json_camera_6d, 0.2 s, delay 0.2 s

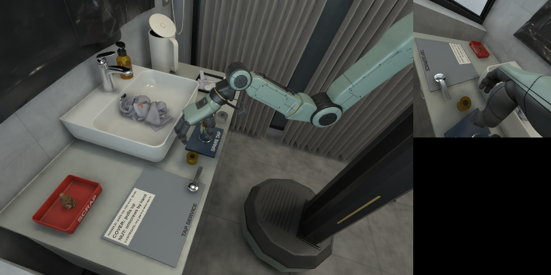R -38 -2 754, -9 67 74, -96 14 -25, 65, tips 19 13 148, 31 98 150, 8 98 150, -13 48 79. Base. Camera 684, 10 -67 -74
{"arm": {"position": [-0.038, -0.002, 0.754], "rotation": [0.265, 0.732, -0.628, -0.960, 0.136, -0.246], "gripper": 0.065, "thumb": [0.019, 0.013, 0.148], "index": [0.031, 0.098, 0.150], "middle": [0.008, 0.098, 0.150], "ring": [-0.013, 0.048, 0.079]}, "base": [0.000, 0.000, 0.000]}

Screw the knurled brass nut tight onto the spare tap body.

{"arm": {"position": [-0.050, 0.051, 0.793], "rotation": [0.136, 0.742, -0.656, -0.986, 0.036, -0.164], "gripper": 0.066, "thumb": [0.019, 0.014, 0.148], "index": [0.031, 0.098, 0.150], "middle": [0.008, 0.098, 0.150], "ring": [-0.014, 0.048, 0.079]}, "base": [0.000, 0.000, 0.000]}
